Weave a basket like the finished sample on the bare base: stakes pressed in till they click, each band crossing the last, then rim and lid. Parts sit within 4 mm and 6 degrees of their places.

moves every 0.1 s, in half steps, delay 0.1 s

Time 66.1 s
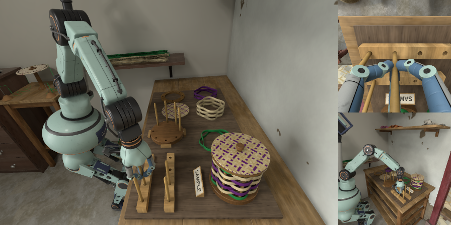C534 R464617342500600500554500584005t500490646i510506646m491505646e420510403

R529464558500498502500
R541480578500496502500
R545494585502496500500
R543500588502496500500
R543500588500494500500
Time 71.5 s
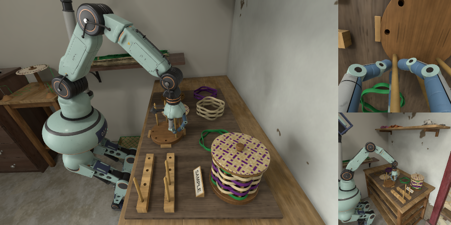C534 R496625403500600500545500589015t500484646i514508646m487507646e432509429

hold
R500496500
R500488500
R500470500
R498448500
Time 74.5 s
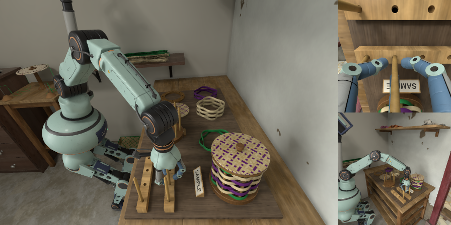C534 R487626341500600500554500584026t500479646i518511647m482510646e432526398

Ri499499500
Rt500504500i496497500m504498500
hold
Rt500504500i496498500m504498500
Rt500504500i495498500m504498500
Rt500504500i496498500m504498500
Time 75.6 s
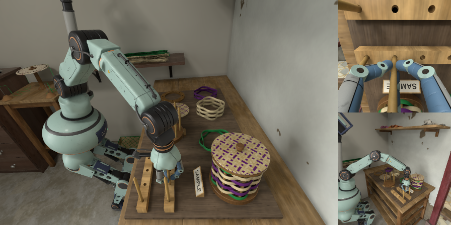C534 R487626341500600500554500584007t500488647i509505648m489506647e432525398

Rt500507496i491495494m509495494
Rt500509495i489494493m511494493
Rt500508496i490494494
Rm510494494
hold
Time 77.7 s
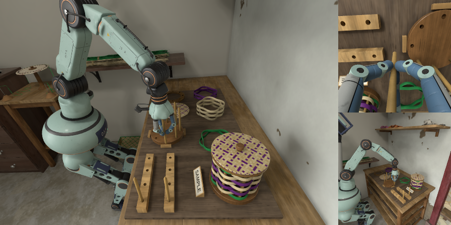C534 R483613391500600500558500582005t500489646i508505646m490506646e421500427

R496522554
R497524527500502500500
R500520508
R500512502
R500504500
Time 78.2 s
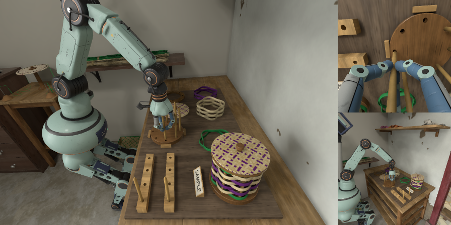C534 R483618399500600500558500581005t500489646i508505646m490506646e422500429

hold
hold
R500502500
R502508498
R502510498
R502510500
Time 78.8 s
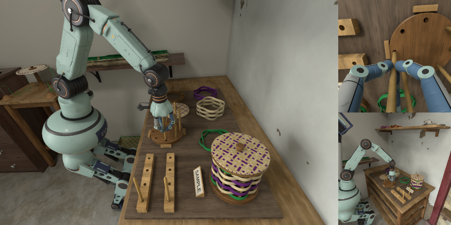C534 R483620398500600500558500581005t500489646i508505646m490506646e423501429

R500512500
R500512500t500508496i491494495m509494495
R500510500
R500510500
R500512500
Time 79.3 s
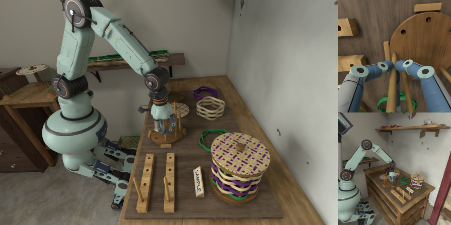C534 R483623398500600500558500581005t500489646i508505646m490506646e424502428

R500512500
R500512500
R500510500
R500512500
R500516500
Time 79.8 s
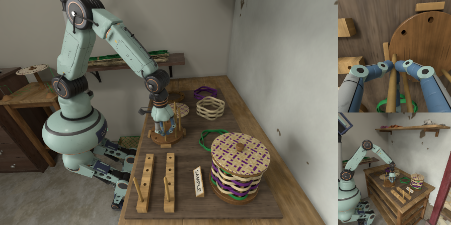C534 R483625398500600500558500581004t500489646i508504646m490506646e426503428

R500520500
R500522500
R502500500t500506497i490495494m510494494
R502500498
hold
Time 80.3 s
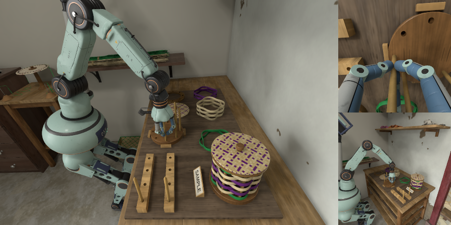C534 R483626399500600500558500581005t500489646i508503646m491506646e426503428

hold
R502502498
hold
R500500500
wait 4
R500500500500500500500
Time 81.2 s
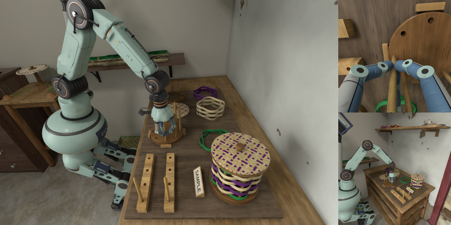C534 R483626399500600499558500581005t500489646i508503646m491506646e426503428

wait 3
Rt500505498i493497497m506495497
Rt500501499i498499499m502499499
Rt500498500i501501500m499501500
Rt500496500i503502500m497502500
Rt500496500i503502500m497502500
Rt500498500
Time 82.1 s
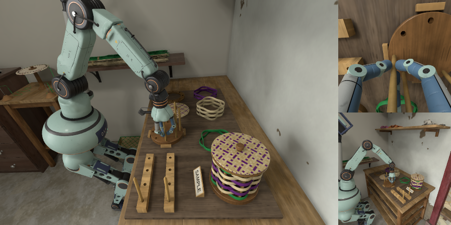C534 R483625399500600499558500581012t500485646i511505646m488508646e425503428

Rt500499500i504503500
Rt500499500m498500500
R500498500
R502492498
R501478496502500502500i501501500
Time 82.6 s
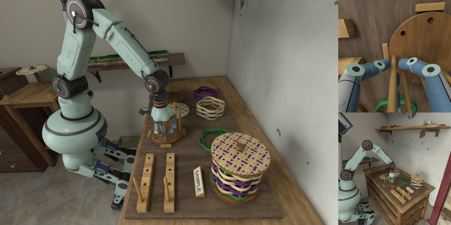C534 R483625399500600499558500581017t500483646i514508646m485509646e425503428

R500456498t500499501
R500436500
R500416500
R500406498t500496500i503502500m497502500
R496406491
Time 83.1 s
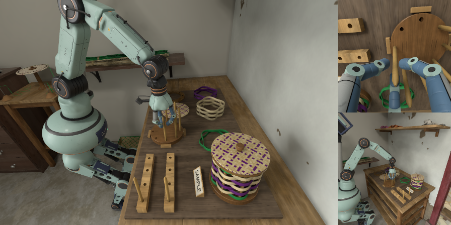C534 R483605398500600500558500581020t500482647i515509646m485509646e417496431

R493418473500498500500
R483452440
R477486411500498500500
R475500399500498500500
R473502399
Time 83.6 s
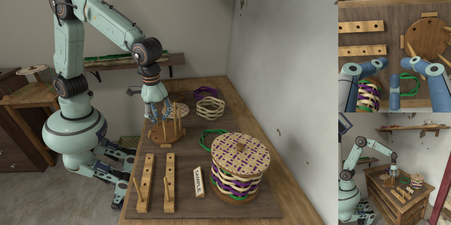C534 R478594380500600501557499582026t500479647i518510646m482510646e413495427

R474502403498498500500
R474502403498496500500
R474502403
R473502399
R473502401498498500500
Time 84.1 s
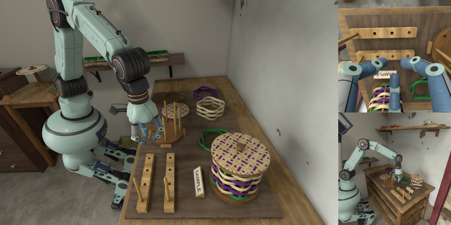C534 R470594353500600501556499583026t500479647i518510646m482510646e416501414

R475502401
R475504401500498500500
R475514411500498500500
R482546438498498500500
R491576465
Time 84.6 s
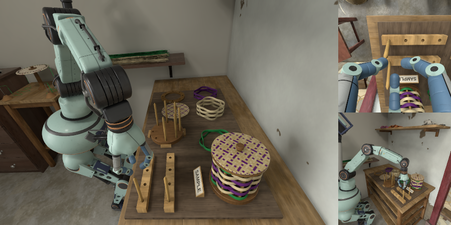C534 R464599329500600501554499584026t500479647i518510646m482510646e417511398

R497594486
R500594498
R500584500
R500564500
R500542502
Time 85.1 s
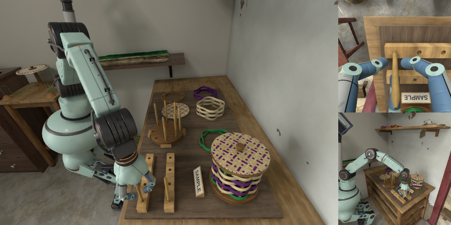C534 R463622327500600500554500584026t500479647i518510646m482510646e421520392

R500524502
R500510500
hold
Rt500503500i498499500m502499500
Rt500505500i496498500m504498500
Rt500505500
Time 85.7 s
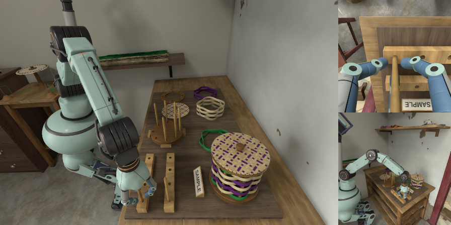C534 R463626327500600500554500584023t500480647i517510646m483510646e422521391

Rt500505500i496498500m504497500
Rt500505500i496498500m504497500
Rt500505500i496498500m504497500
Rt500505500i496497500m504498500
Rt500505500i496497500m505498500
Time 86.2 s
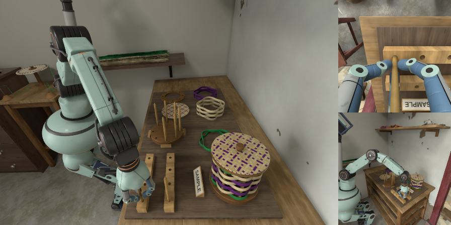C534 R463626327500600500554500584009t500488647i511507647m489506647e422521391

Rt500501500i500499500m503499500
Rt500503498i496497497m504497497
Rt500506496i491495494m508495494
Rt500509495i488494493m511493493
Rm510494494
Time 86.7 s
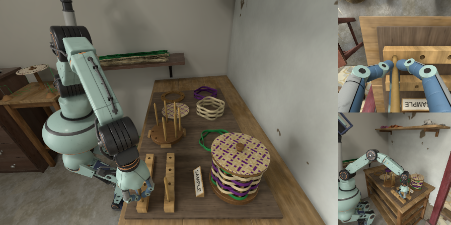C534 R463626327500600500554500584005t500490646i510506646m491505646e422521391

hold
hold
R500492500
R500478500
R500460500
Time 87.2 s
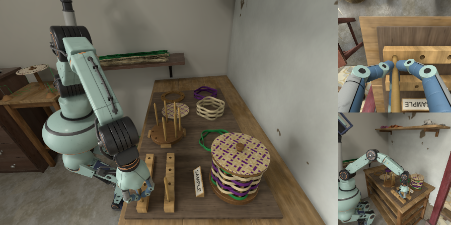C534 R463624327500600500554500584005t500490646i510506646m491505646e421520392

R500442502
R500424510
R500418522
R498442553
R498472584
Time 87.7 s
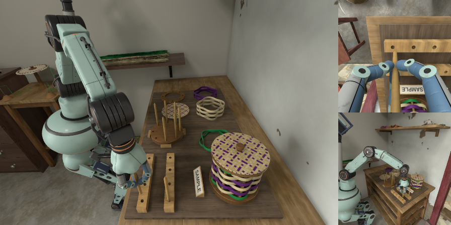C534 R463606331500600500554500584005t500490646i510506646m491505646e417510400

R500490596
R499498600
R499502600
R499500600
R503500599
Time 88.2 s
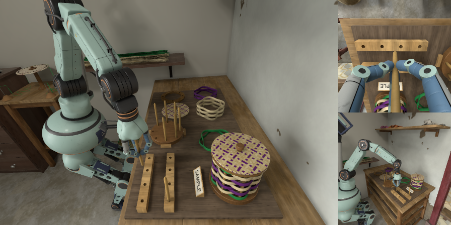C534 R463604358500600500554500584005t500490646i510506646m491505646e413498418

R507500600
R510500598
R514500597
R521500598
R522502596
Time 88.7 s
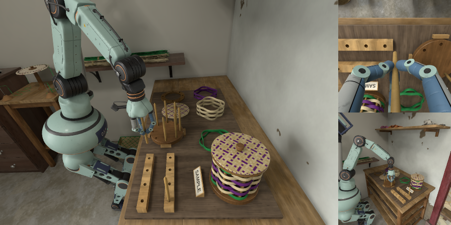C534 R466604385500600499554501584005t500490646i510506646m491505646e409492431

R523516589
R520534574
R513550544
R505556517
R501546504
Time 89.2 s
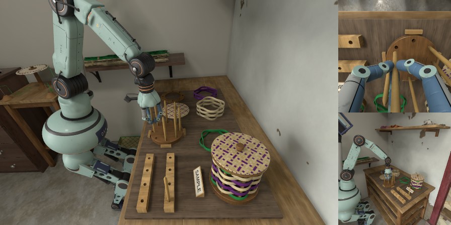C534 R471613404500600499553501584005t500490646i510506646m491505646e413494434

R500528500
R498512498
hold
hold
hold
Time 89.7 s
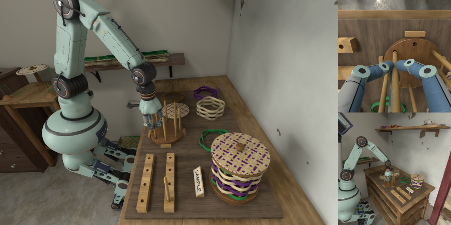C534 R471618404500600500554500584005t500490646i510506646m491505646e415495433

R502502500
R504506499
R504510499
R502512500
R500512500
R498512500
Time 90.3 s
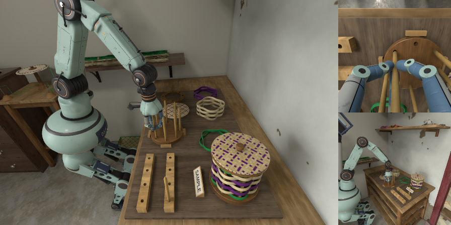C534 R471620404500600500554500584005t500490646i510506646m491505646e416496432

R500512500
R500510500
R500510500
R500510500
R500512500
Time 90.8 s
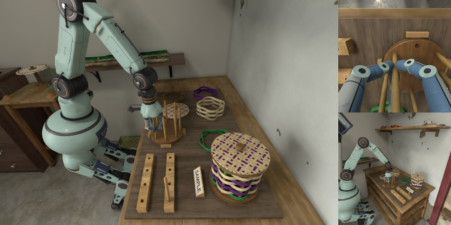C534 R471624404500600500553500584005t500490646i510506646m491505646e418497431

R500512500
R500512500
R500516500
R500520500
R500522500
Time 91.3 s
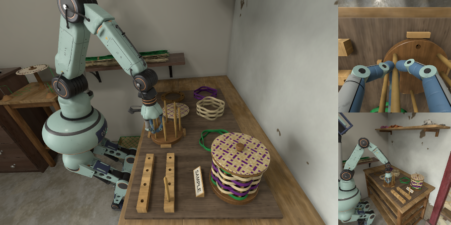C534 R471625404500600500553500585004t500491646i510505646m491504646e419498431

R500500500
hold
hold
hold
hold
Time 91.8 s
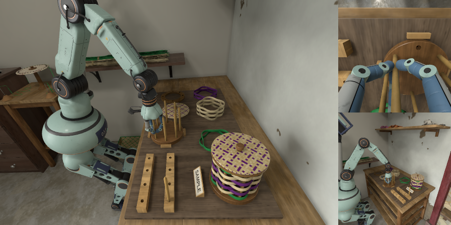C534 R471625404500600500553500585005t500491646i510505646m491504646e419498431

hold
R500500500
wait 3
Ri489495494
Rt500504499i495497498m505498498
Rt500499500i501500500m499500500
Rt500498500i502501500m498501500
Rt500496500i503502500m496502500
Rt500496500i504502500m496502500
Ri503502500m497502500
Rt500497500i501501500m498502500
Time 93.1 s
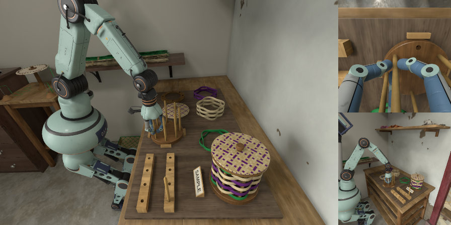C534 R471625404500600500553500585014t500486647i514507646m487506646e419498431

Ri500501500
R500494500t500498500m499502500
R502486500
R502466500
R500444500
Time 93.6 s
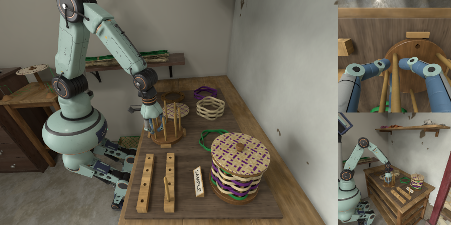C534 R471621404500600500554500584018t500483647i515508646m485509646e417496432

R498422500
R498406500t500498500i501501500m499501500
R502402491t500496500i503502500m497502500
R506410477
R510440447
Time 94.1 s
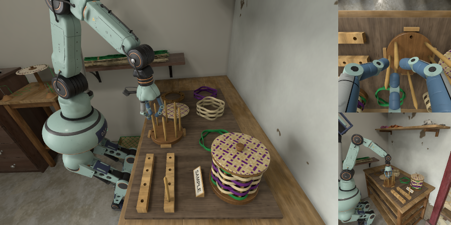C534 R472597401500600500554500584024t500480647i517509646m483510646e405490437

R517474415
R521496398
R521504394
R519504397
R519502399
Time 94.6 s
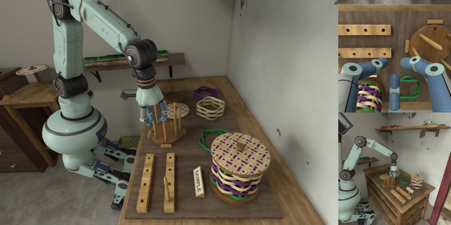C534 R477594375500600501554500584026t500479647i518510646m482511646e414496425

R521502396
R521502394
R519502397
R519502397
R521502396
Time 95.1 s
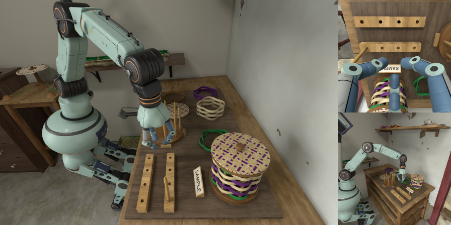C534 R482595347499600501554500584026t500479647i518510646m482511646e423510407

R521502396
R518522413
R512556437
R507582464
R504594487
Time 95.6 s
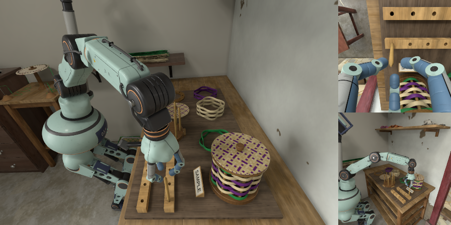C534 R486606326499600501554500584026t500479647i518510646m482511646e429530391

R502594500
R500582502
R500558500
R500536500
R500518500
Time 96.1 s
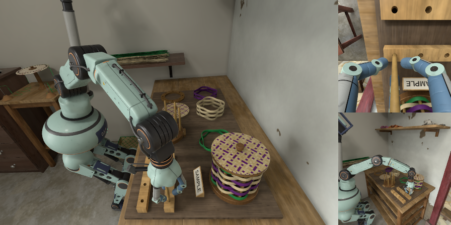C534 R486625326500600500554500584026t500479647i518510646m482511646e431536389

R500506500
R500502500
Rt500501500i499500500
Rt500505500i496498500m503498500
hold
Rt500505500i496498500m503498500
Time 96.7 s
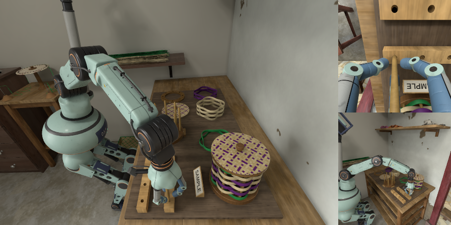C534 R486626326500600500554500584020t500483647i515509646m484509646e432536389

Rt500505500i496498500m504498500
Rt500505500i496498500
Rt500505500i496498500m504498500
Rt500505500i496497500m504498500
Rt500505500i496497500m504498500
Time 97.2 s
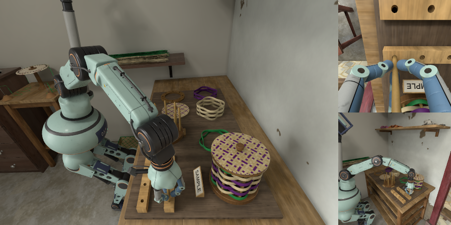C534 R486626326500600500554500584008t500490647i510506647m488507647e432536389

Rt500501499i499499499m501499499
Rt500504497i494497496m505497497
Rt500507495i490495493m509494494
Rt500509496i489494494m511494494
Rt500508496
hold
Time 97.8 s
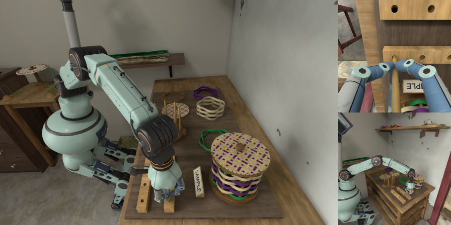C534 R486626326500600500554500584005t500492646i509505646m489506646e432536389

hold
R500490500
R500478500
R500458500
R500438500
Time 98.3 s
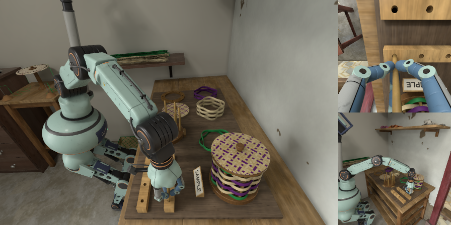C534 R486623326500600500554500584005t500492646i509505646m489506646e431534389

R500420500
R498408502
R493408516
R488416533500502500500
R477446559500504500500
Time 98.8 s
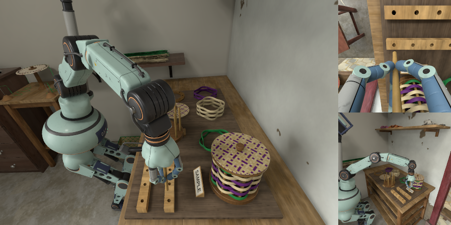C534 R485599328500600500554500584005t500492646i509505646m489506646e427523394

R465478584502504500500
R461494593502504502500
R461500593500506502500
R463502593
R461500595502504500500
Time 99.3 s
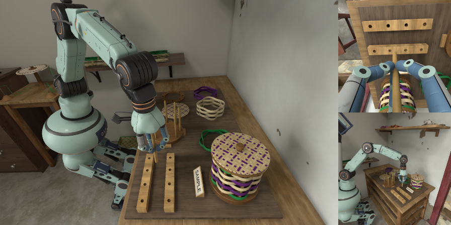C534 R476595351500600500558500582005t500492646i509505646m489506646e417502414

R461500595502506500500
R463500595500506502500
R472500599500504502500
R480500597502504502500
R486500600502506502500
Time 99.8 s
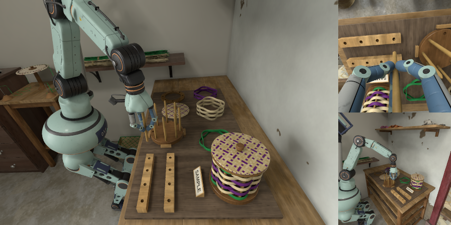C534 R466594378500600499561500579005t500492646i509505646m489506646e406491431

R495500601
R501500600502504500500
R505502599502506500500
R504512595502506502500
R505528589
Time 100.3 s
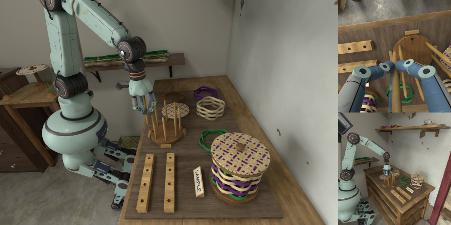C534 R466595406500600499565500576005t500492646i509505646m489506646e398487441

R505558556502502500500t500507497i489495494
R503582524
R501582506
R500568500
R500548500
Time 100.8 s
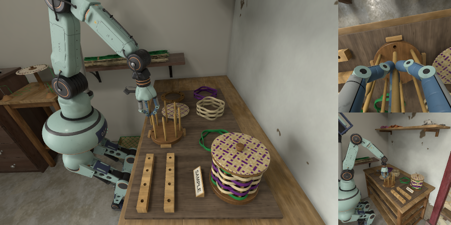C534 R466613417500600500566500575005t500492646i509505646m489506646e408490439

R500528500
R500512500
hold
hold
hold
R500504500
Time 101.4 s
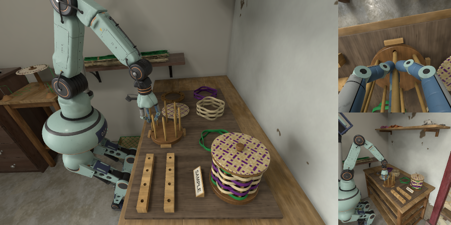C534 R466618417500600500566500575005t500492646i509505646m489506646e410492438

R502510498
R502512498
R502510500
R500510500
R500510500
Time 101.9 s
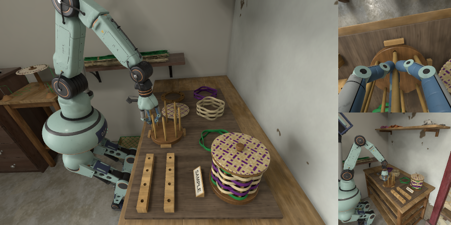C534 R466621416500600500566500575005t500492646i509505646m489506646e412493437

R500512500
R500512500
R500510500
R500510500
R500512500
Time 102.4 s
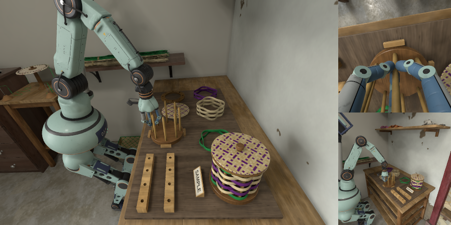C534 R466624416500600500566500575005t500492646i509505646m489506646e414494436

R500512500
R500514500
R500518500
R500520500i490496495
R498520500
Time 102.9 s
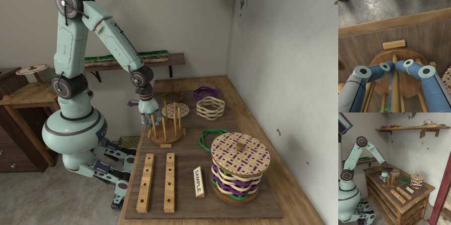C534 R466626417501600500566499575004t500492646i509505645m489505646e415495436

R502498500t500507496i490495495m510495495
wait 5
Rt500504498i495497497m505498497
Rt500501500i499500500m501500500
Rt500498500i502501500m498501500
Rt500496500i503502500m496502500
